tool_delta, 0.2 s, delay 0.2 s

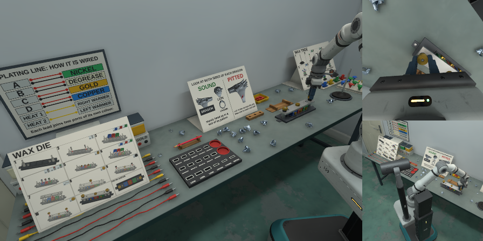R 746 586 1119, 0 100 0, -34 0 -94, 27. Base. Camera 670, -5 53 85, 100 9 0

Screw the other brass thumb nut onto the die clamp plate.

R500500500501500605491 B500500500
